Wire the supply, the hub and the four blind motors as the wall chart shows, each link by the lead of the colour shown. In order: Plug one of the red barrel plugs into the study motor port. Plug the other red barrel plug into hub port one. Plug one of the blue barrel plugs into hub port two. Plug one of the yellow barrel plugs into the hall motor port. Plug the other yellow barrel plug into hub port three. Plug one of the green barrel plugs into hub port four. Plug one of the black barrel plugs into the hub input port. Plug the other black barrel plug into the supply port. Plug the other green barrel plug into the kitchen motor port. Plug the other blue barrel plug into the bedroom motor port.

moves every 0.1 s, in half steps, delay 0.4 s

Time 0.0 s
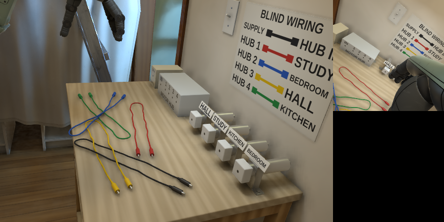C526 R452539445500600500596500527115t519487648i527625649m505626650r484626645e376552421

hold
Rm500498500
Ri497500500m500477498r500488501
Ri495500500m501448482r500451492
Ri494500499m502437455r502431465
Ri495500499m502456451r503443438
Rm502483467r504475447
Rm501496487
Rm500499493
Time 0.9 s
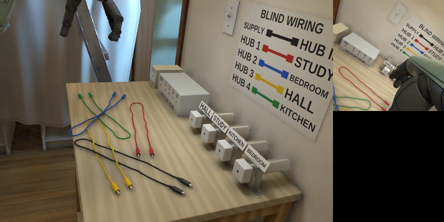C526 R452539445500600500596500527104t519487648i524625649m505596645r484604646e376552421

Ri500501500m500500494
R498510494500508500500t500503501i500498500m500500496
R495526486500520503500t500507501i500494500
R488550474500538503500t500510501i500491500
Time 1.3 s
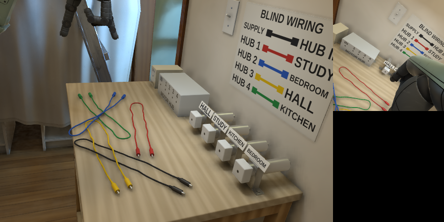C526 R452539445500600500596500527080t520487647i520620650m508553595r487548582e376552421

R482576463499558506500t500510500i500491500
R478596454500570507500t500510500i500491500
R477602450499576506500t500510500i500490498
R478602449499576506500t500510500i500490492
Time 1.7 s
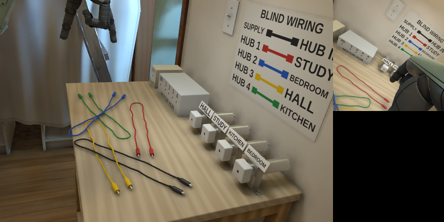C526 R451542444499600500598501520075t520491648i520616650m508553590r487548580e374553421

R478600451502574506500t500510495i501490486
R481582459501562504500t500510488i502491484
R488556471500542503500t501509484i502492489
R493530485501524502500t502507486i502492495
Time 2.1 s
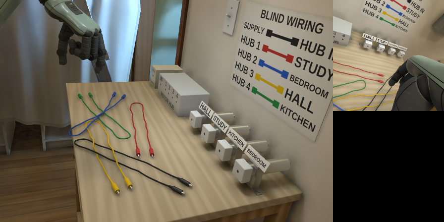C526 R447561435495600502595506470055t520504649i520603650m508553590r487548580e359560419

R498512494t501507492i501491499
Rt501509496i501495500
Rt500510499i500495500
Ri500495500
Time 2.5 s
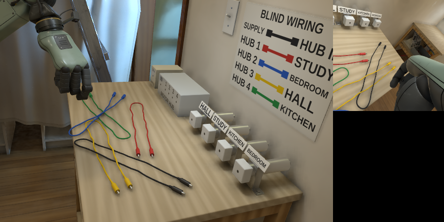C526 R443579426493599507572510432033t521518637i522589632m508553590r487548580e351562417

Rt500506500 B500500503
Rt500501500i500498500 B500500512
Rt500501500 B500500525
R500498503t500502500 B500500537
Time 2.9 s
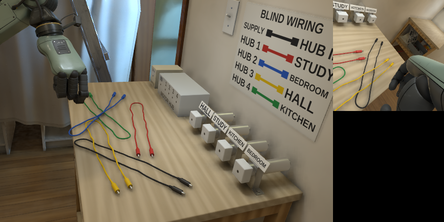C526 R442581425493599508569510429019t522529629i523581631m508552590r487548580e350562417

Rt501502498i501496498m500500499r500501498 B500500546
R500500503t500500499i500499500m500500501r500501499 B500500553
Rt500501500m500500501 B500500558
B500500559
